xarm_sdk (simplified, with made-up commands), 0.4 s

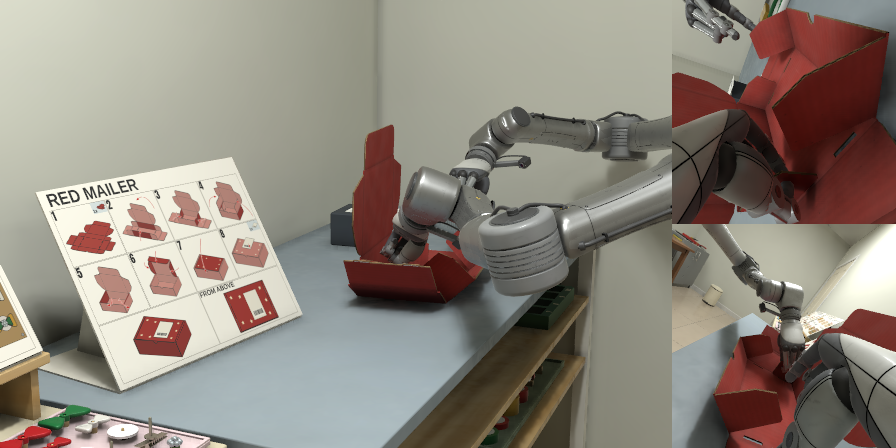R 566 -175 861, 7 43 -90, 16 89 43, 58, tips 10 0 134, 16 102 135, 7 47 80, -11 43 71. L 659 86 795, 51 3 -86, -9 100 -1, 0, tips 18 -41 121, 20 -55 122, 7 -48 68, -11 -46 60. Camera 223 1727 1259, 30 -93 -21, -95 -31 0
right.set_servo_cartesian([566.1, -175.4, 861.1, 154.2, -0.5, 169.7])
right.set_gripper_position(477)
right.move_thumb(10.3, 0.1, 134.1)
right.move_index(15.9, 101.7, 135.5)
right.move_middle(6.5, 47.2, 80.2)
right.move_ring(-10.8, 43.4, 71.4)
left.set_servo_cartesian([658.8, 86.4, 794.8, -179.2, 30.6, -174.6])
left.set_gripper_position(0)
left.move_thumb(18.2, -41.2, 121.3)
left.move_index(20.1, -54.9, 122.3)
left.move_middle(7.2, -48.4, 68.1)
left.move_ring(-10.8, -46.2, 60.0)

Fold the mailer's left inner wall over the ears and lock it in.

right.set_servo_cartesian([553.7, -200.1, 854.9, 149.0, -0.3, 174.2])
right.set_gripper_position(479)
right.move_thumb(10.4, -0.3, 134.1)
right.move_index(16.5, 101.2, 136.0)
right.move_middle(6.6, 47.2, 80.3)
right.move_ring(-10.8, 43.4, 71.5)
left.set_servo_cartesian([660.0, 87.5, 784.1, -179.6, 30.1, -174.6])
left.move_thumb(20.2, -61.2, 113.3)
left.move_index(23.7, -37.0, 110.7)
left.move_middle(7.2, -48.5, 68.0)
left.move_ring(-10.8, -45.4, 60.6)
